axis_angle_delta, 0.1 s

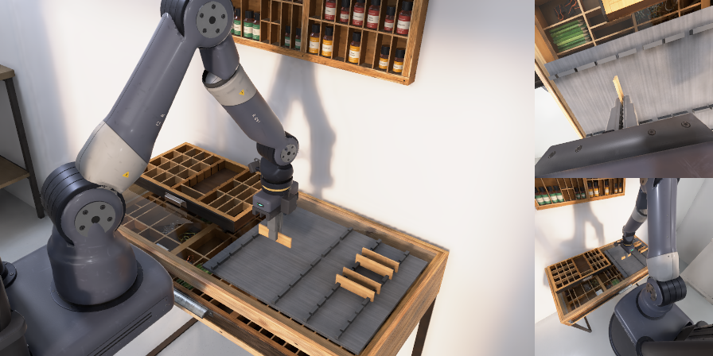R 444 -128 67, 0 -1 -100, 100 -1 0, 3. Base. Camera -343 -670 780, 70 50 -51, 60 -80 3

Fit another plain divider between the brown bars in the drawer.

position: 1.5 5.3 0.0; rotation: 0.95 -0.27 0.12 0.4; gripper: 0.0
base: 0.0 0.0 0.0
